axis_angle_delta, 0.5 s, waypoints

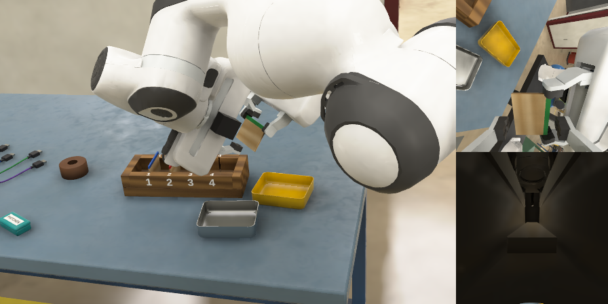R 593 -61 226, 54 55 -63, 71 -70 0, 69. L 614 -40 217, -57 -57 -59, -42 -42 81, 57. Camera 282 865 665, 33 -83 -45, -94 -33 -10

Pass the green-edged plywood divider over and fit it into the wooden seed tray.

right position: 3.0 -3.3 -1.8; rotation: -0.38 0.65 -0.66 11.4; gripper: 6.0
left position: 0.6 6.4 3.3; rotation: -0.08 1.00 0.05 0.1
